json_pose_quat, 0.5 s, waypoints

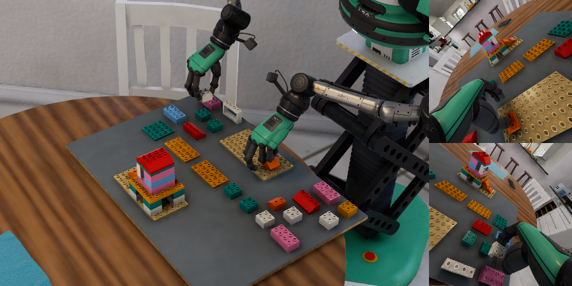R 467 -225 88, 0 0 -100, 100 -6 0, 27, tips 16 26 124, 23 68 125, 6 68 125, -10 43 56, -22 42 51. L 491 60 52, 0 -1 -100, -100 1 0, 41, tips 15 -18 125, 24 -74 126, 6 -75 125, -10 -41 66, -21 -39 60. Base. Camera 1376 1079 1162, -46 -64 -62, -81 58 1
{"right": {"position": [0.467, -0.225, 0.088], "rotation": [0.002, 0.727, 0.686, 0.000], "gripper": 0.027, "thumb": [0.016, 0.026, 0.124], "index": [0.023, 0.068, 0.125], "middle": [0.006, 0.068, 0.125], "ring": [-0.010, 0.043, 0.056], "little": [-0.022, 0.042, 0.051]}, "left": {"position": [0.491, 0.060, 0.052], "rotation": [0.003, 0.703, -0.711, 0.004], "gripper": 0.041, "thumb": [0.015, -0.018, 0.125], "index": [0.024, -0.074, 0.126], "middle": [0.006, -0.075, 0.125], "ring": [-0.010, -0.041, 0.066], "little": [-0.021, -0.039, 0.060]}, "base": [0.000, 0.000, 0.000]}

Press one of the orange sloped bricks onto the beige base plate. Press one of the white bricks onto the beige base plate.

{"right": {"position": [0.469, -0.225, 0.086], "rotation": [0.002, 0.731, 0.682, -0.003], "gripper": 0.012, "thumb": [0.017, 0.035, 0.122], "index": [0.023, 0.063, 0.124], "middle": [0.006, 0.064, 0.124], "ring": [-0.011, 0.042, 0.056], "little": [-0.021, 0.041, 0.051]}, "left": {"position": [0.490, 0.062, 0.040], "rotation": [0.002, 0.706, -0.708, 0.001], "gripper": 0.039, "thumb": [0.015, -0.019, 0.125]}}
